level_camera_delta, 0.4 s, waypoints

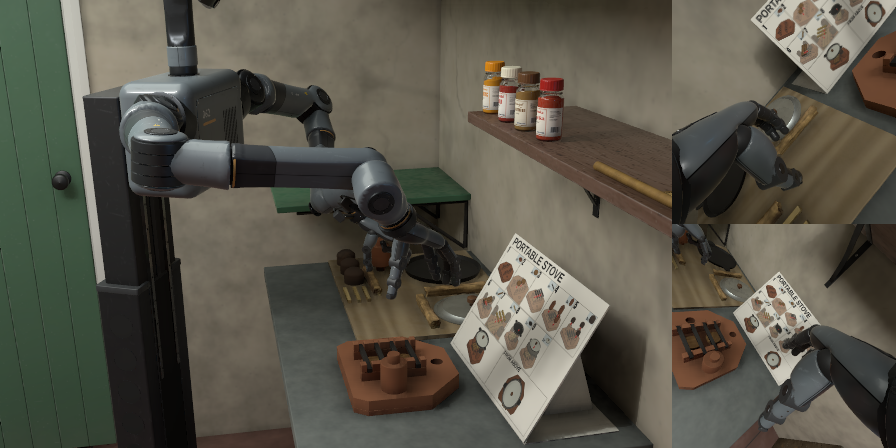R 130 530 1296, 0 100 0, 79 0 61, 96, tips 17 -13 122, 29 106 123, 6 107 125, -18 107 121. L 104 706 1845, 1 100 0, -99 1 16, 59, tips 17 -9 124, 27 -85 125, 6 -84 125, -13 -40 66. Base. Camera 845, -1 31 95, 100 3 0

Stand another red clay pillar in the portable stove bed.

R500500500t500500500i500500500m500500500r500500500 L503503652500480500501t500500500i500499500m500500500r500500500 B500500500
